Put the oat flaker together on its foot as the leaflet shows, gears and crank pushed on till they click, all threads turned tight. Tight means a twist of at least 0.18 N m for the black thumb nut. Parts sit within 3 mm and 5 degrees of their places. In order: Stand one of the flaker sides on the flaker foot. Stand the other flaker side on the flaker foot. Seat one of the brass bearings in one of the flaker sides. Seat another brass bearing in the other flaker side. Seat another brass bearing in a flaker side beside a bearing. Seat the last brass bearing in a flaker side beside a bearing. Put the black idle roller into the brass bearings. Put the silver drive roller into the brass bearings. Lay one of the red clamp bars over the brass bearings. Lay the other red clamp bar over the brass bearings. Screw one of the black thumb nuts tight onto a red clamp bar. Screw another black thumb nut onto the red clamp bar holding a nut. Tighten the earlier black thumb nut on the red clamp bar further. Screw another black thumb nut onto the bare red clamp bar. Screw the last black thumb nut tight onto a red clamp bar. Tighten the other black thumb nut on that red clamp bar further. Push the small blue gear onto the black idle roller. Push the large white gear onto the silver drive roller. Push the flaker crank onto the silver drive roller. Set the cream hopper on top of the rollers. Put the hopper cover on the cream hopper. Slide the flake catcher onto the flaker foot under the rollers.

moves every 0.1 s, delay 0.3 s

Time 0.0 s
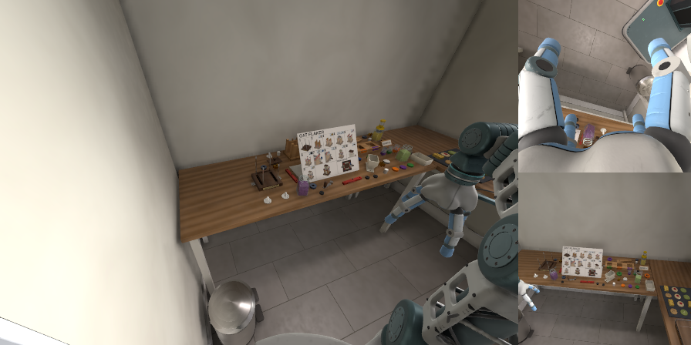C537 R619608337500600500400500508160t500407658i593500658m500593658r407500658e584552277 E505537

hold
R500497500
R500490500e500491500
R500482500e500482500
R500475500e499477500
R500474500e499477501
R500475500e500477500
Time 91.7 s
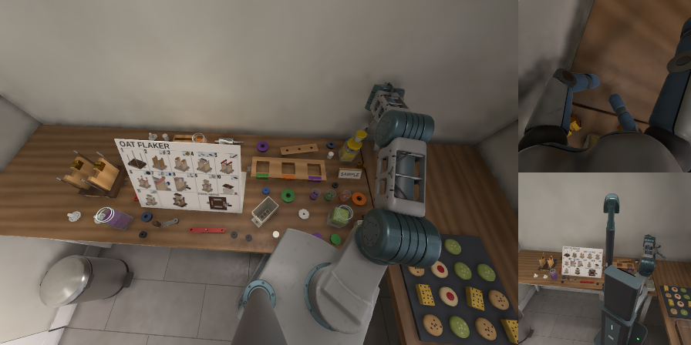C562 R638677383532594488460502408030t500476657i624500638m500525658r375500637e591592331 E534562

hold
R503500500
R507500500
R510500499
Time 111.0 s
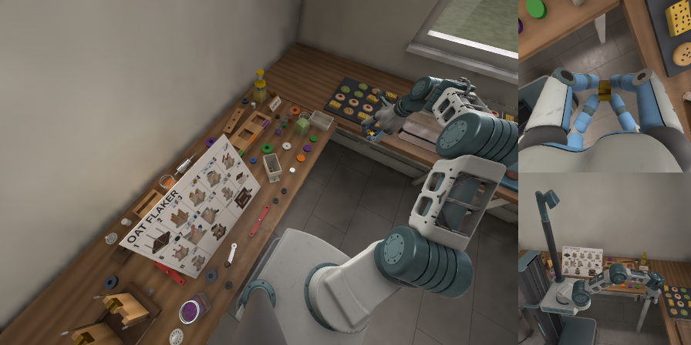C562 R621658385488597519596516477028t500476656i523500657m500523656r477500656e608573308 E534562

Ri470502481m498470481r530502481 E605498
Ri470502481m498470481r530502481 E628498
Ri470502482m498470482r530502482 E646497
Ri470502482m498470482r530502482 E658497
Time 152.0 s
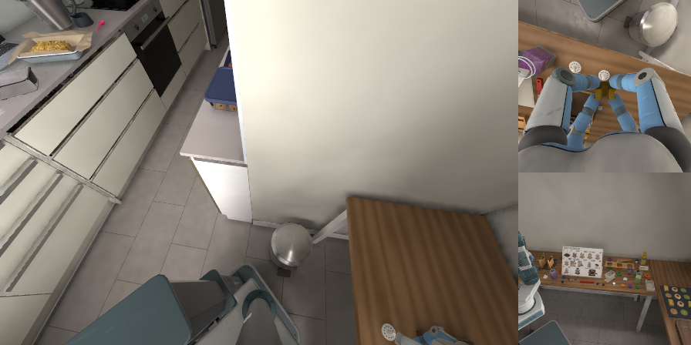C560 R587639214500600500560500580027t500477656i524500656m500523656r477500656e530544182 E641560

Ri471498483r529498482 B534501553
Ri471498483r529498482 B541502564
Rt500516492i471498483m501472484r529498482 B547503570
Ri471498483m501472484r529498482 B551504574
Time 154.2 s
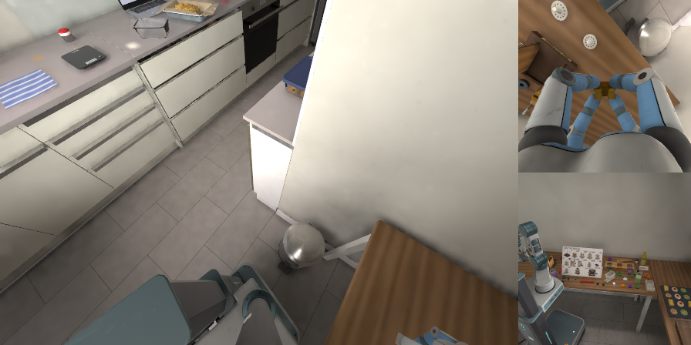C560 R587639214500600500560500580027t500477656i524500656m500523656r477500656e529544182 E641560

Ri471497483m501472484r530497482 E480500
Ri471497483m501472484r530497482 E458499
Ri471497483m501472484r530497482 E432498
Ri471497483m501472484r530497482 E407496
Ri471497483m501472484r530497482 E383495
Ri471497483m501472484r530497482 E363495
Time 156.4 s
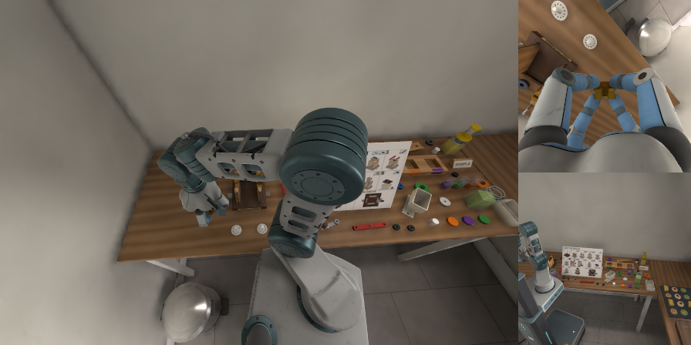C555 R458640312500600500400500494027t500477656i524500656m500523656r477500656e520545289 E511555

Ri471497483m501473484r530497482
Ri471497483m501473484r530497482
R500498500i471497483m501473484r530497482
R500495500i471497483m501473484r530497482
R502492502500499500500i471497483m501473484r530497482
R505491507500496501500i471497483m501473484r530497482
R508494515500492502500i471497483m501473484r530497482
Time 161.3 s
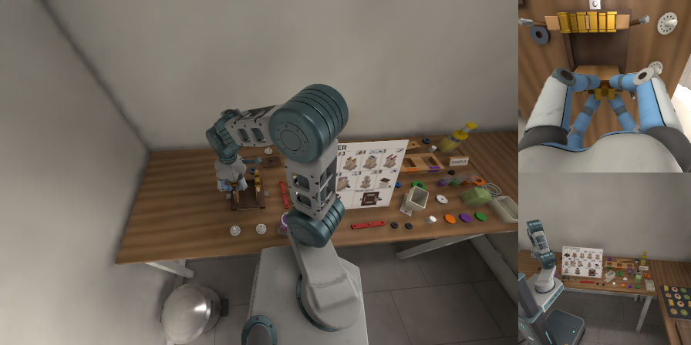C555 R475656347501600500434501425027t500477656i524500656m500523656r477500656e519549309 E510555

Rt500498500i502500500m500502500r498500500
Rt500496500i503500500m500503500r497500500
R500499500t500496500i504500500m500504500r496500500
R500494500t500497500
R500489500
R500487500500500501500m500502500
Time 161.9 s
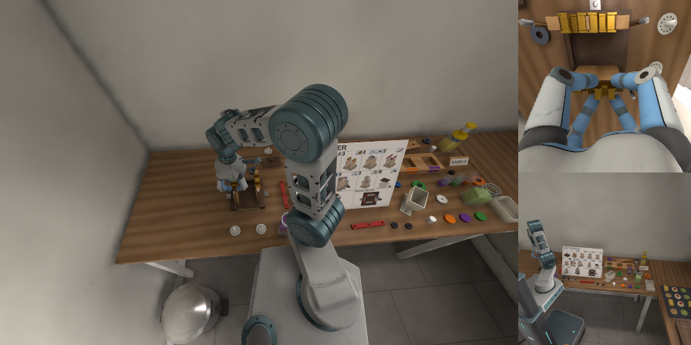C555 R475656347501600500434501425034t500473656i527500657m500526657r473500657e519549309 E510555

R500488500t500498500i502500500m500503500r498500500
Rt500497500m500503500r497500500
Rt500497501i502500501m500503501
Ri502500501
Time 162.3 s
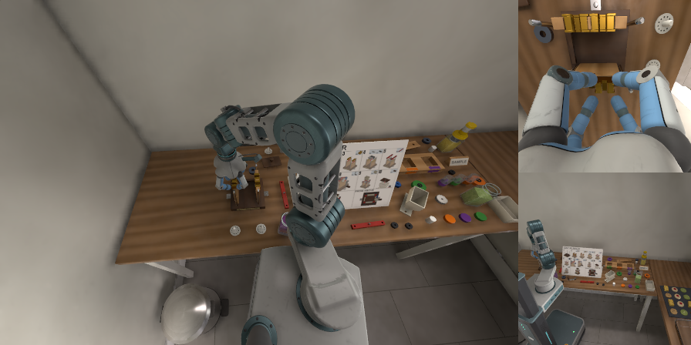C555 R475651347500600500434500425039t500471656i530500657m500529657r471500657e521548308 E510555

Rr499500501
R501500500500505500500t500508500i491500500m500491500r508500500
R500500500500519500500t500511500i488500500m500488500r511500500
R500500500500530500500t500511500i487500500m500488500r512500500
R500499500500535500500t500511500i487500500m500488500r511500500
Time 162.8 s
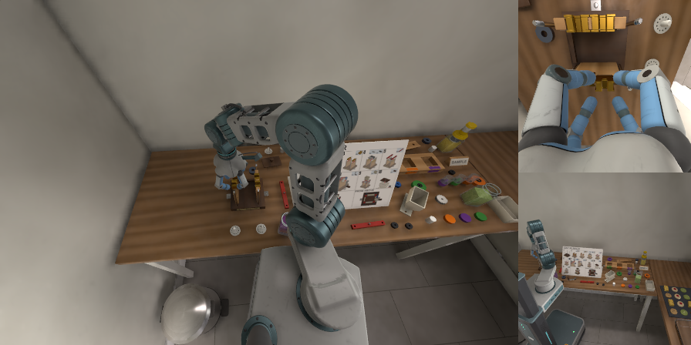C555 R475650347500600500434500425046t500468657i532500658m500532658r468500657e521548307 E510555

R500499500500530500500t500511500i494500500m500494500r511500500
R500500500500516500500t500505500i494500500m500494500r505500500
R500500500500505500500t500504500i496500500m500495500r505500500
R500501500t500504498i491500496m500492496r506500497
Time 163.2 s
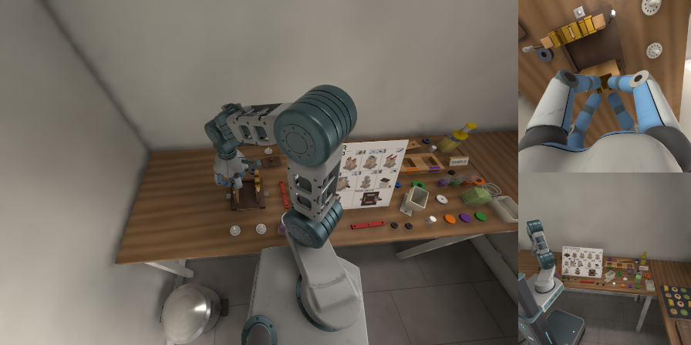C555 R475650347500600500411500454020t500480657i519500658m500519658r480500657e521547306 E510555

R500503500t500502500i498500499m500498499r502500500
R500507500
R500511500t500499501m500501501r499500501
R501515500t500503498i494500497m500494497r505500497
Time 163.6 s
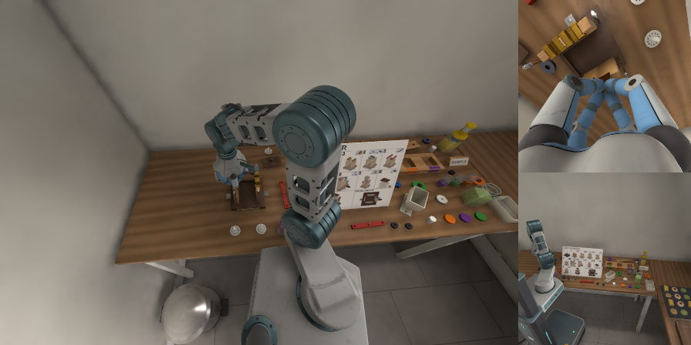C555 R475650347500600500405500468006t500488657i512500658m500512657r487500657e520547306 E510555

R501518500t500507496i489500494m500488493r511500494
R501519500t500509495i486500493m500485491r514500492
R501519499t500510495i484500492m500482490r516500491
R501519499t500513493i479500488m500477486r521500487
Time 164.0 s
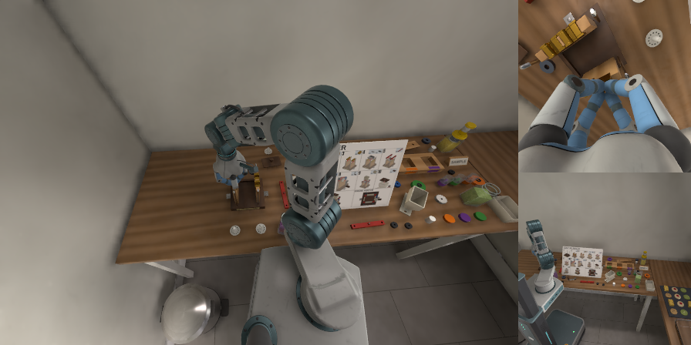C555 R474652348500600501405500468005t500488657i511500656m500513657r488500657e519548307 E510555

R501517500t500514492i479500487
hold
Rt500513493
hold
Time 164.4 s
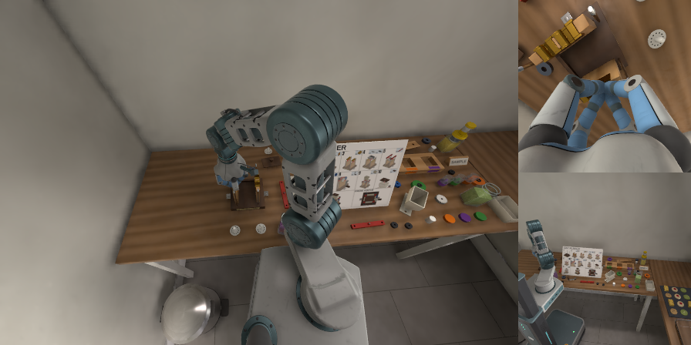C555 R474656348500600501405500468002t500490655i509500655m500511656r491500655e518548308 E510555

Rm500477485r520500487
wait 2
R500510500t500511494i482500489m500480487r518500489
R501504500t500495499i500500497m500498495r499500497
R502494501500501500500t500473502i527500502m500524501r474500502
R505483503500503501500t500468503i539500503m500537502r461500503
R512476508500508501500t500469502i535500503
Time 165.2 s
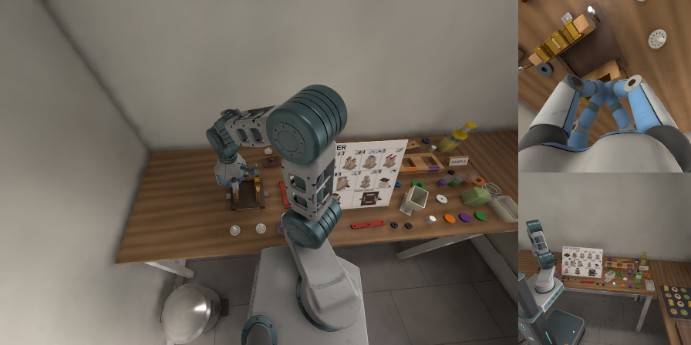C555 R475655347500600501405501468002t500490655i509500655m500511656r491500655e518548308 E510555

R518478514500513501500
R523481518501516501500
R526482519501518501500
R527483520501519501500
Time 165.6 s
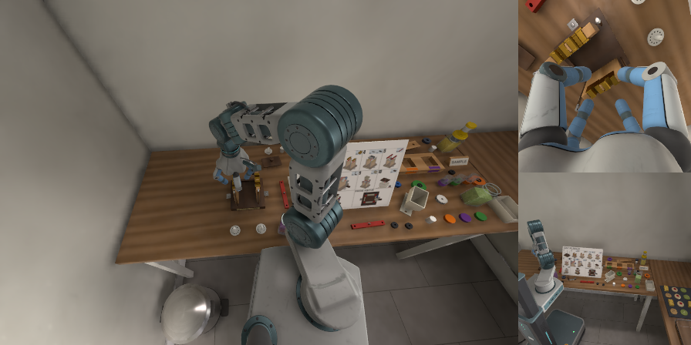C555 R478648350499600501403500476069t500456658i544500658m500544658r456500658e522547306 E510555

R526484520501519501500
R526484520501519500500
R527483520501520500500
R527483520501520501500
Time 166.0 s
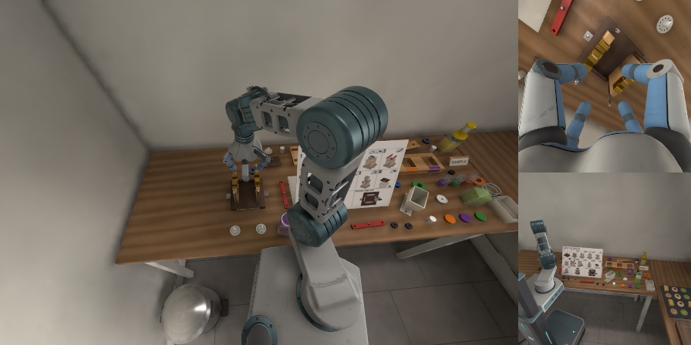C555 R489641358498600503400498503078t500451657i548500658m500548658r452500658e529546304 E510555

R527483520501519501500
R527484520501519501500
R526484520501519501500
R526483520502519501500
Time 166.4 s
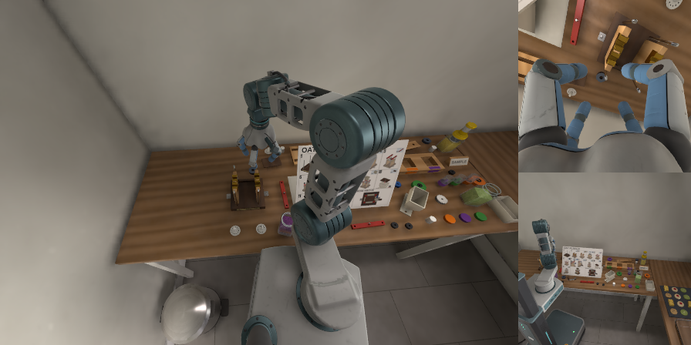C555 R501633366498600505405497532078t500451657i548500658m500548658r452500658e534546303 E510555

R526483520502519501500
R526483520501519501500
R526484520501519501500
R527484520501519501500
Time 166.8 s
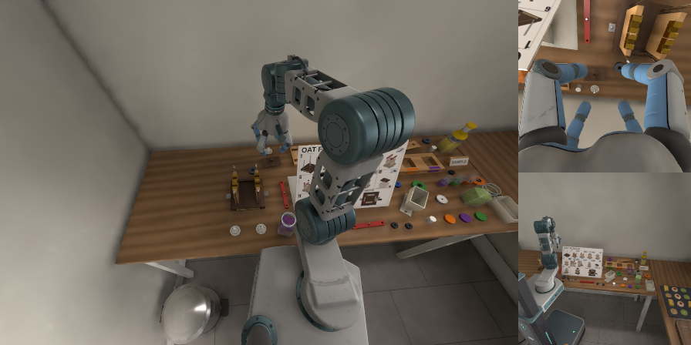C555 R512626375498600507418494557078t500451657i548500658m500548658r452500658e537546304 E510555

R527484520501519501500
R528486519501519501500
R530490518501519501500
R532494516502519501500
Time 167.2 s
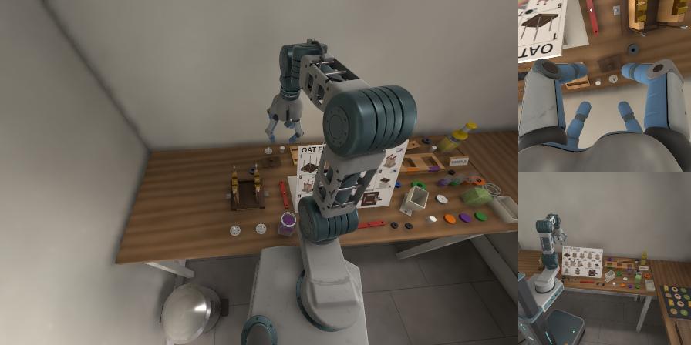C555 R523619384498600509438492578078t500451657i548500658m500548658r452500658e540546308 E510555

R533498515502519502500
R534500515501519503500
R535500514501519503500
R535500514501519502500
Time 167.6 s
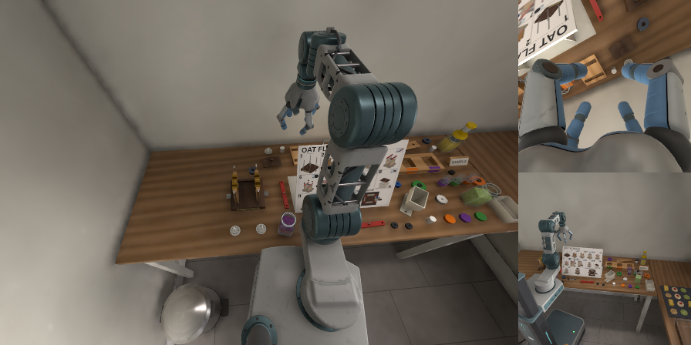C555 R536615391499599511462490592078t500451657i548500658m500548658r452500658e543547312 E510555

R534500514502519502500
R535501514502519503500
R535500514502519503500
R535500514501519503500
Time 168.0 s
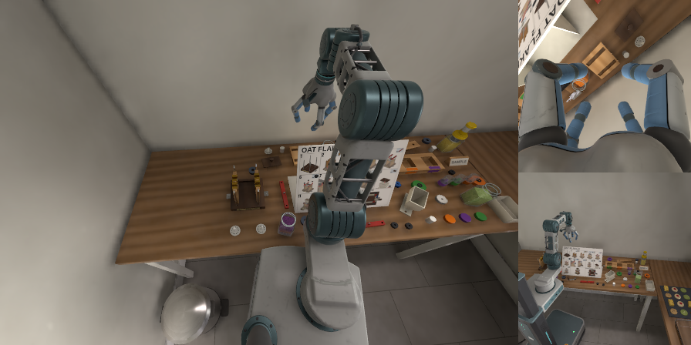C555 R551615398499599512490488599078t500451657i548500658m500548658r452500658e548548317 E510555

R534500514501519502500
R533503513502519502500
R532507510502519503500
R528514506501519503500
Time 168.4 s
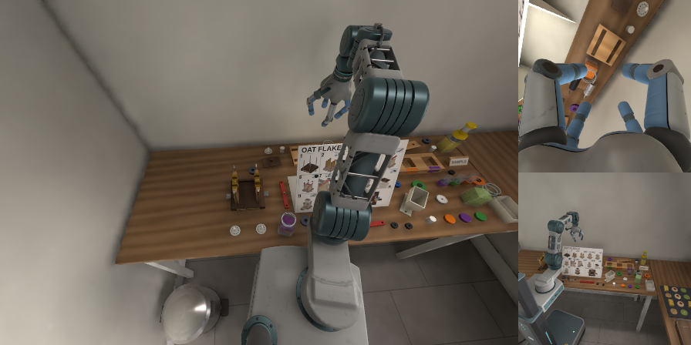C555 R566615404498599515519486597078t500451657i548500658m500548658r452500658e555551322 E510555

R525522502501519503500
R521528499501519504500
R521530497502519504500
R521531496502519504500
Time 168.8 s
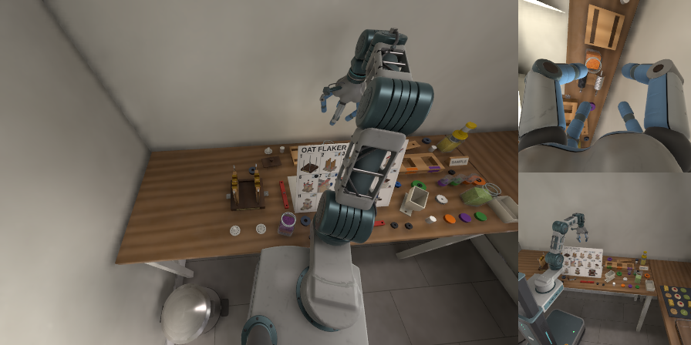C555 R578620407499599516546486588078t500451657i548500658m500548658r452500658e561553327 E510555

R521531496501519504500
R520530497501518504500
R521531497501518503500
R520531496501519503500
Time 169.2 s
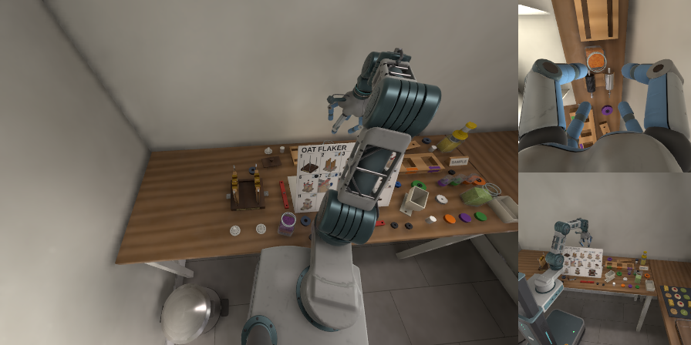C555 R587633406498598519570488571078t500451657i548500658m500548658r452500658e565554327 E510555

R520531496501519504500
R521531496502519504500
R521531496502519504500
R520530497501518504500
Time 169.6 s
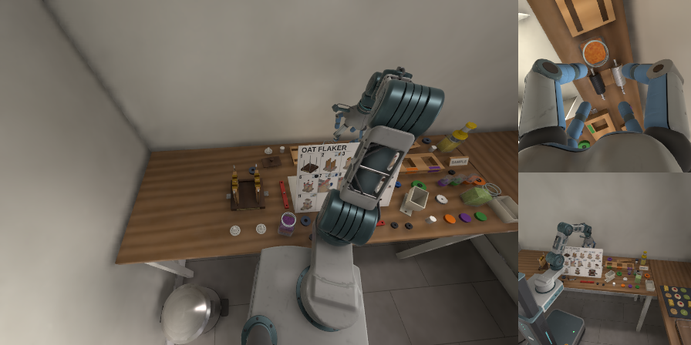C555 R596646405498598520587492548078t500451657i548500658m500548658r452500658e570557330 E510555

R520531497501518503500
R517532498501516503500
R512531497501512502500
R507524499501507501500
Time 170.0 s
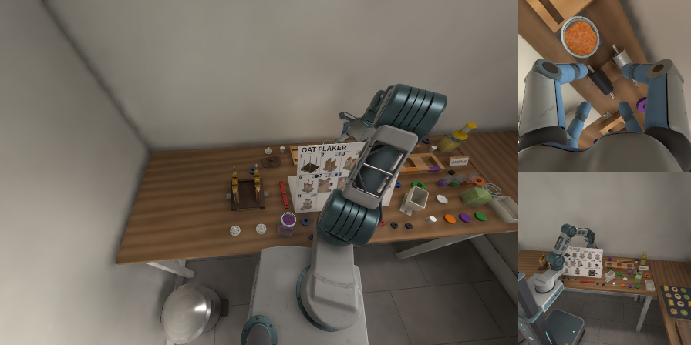C555 R605659404498597523597497522078t500451657i548500658m500548658r452500658e576561333 E510555

R503517499
R501508500
hold
R500500500
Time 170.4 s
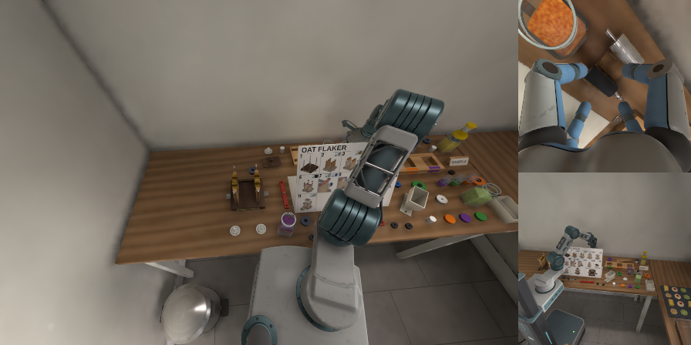C555 R610671403498597524600500507078t500451657i548500658m500548658r452500658e581566336 E510555

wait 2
R500503500
R500508499500499500500
R500513499
R500516498500499500500
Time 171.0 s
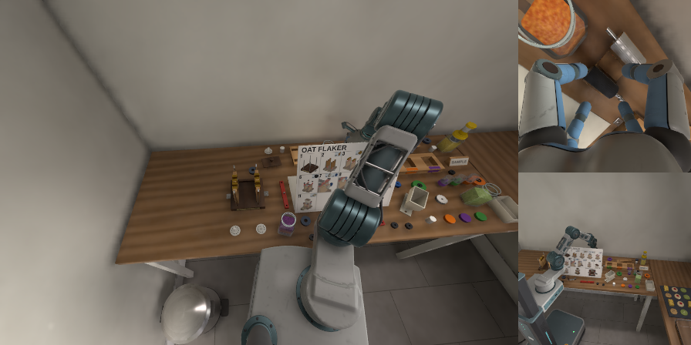C555 R610672403499597524600500507078t500451657i548500658m500548658r452500658e582567337 E510555

R500514499
R500510499
R501504500
hold
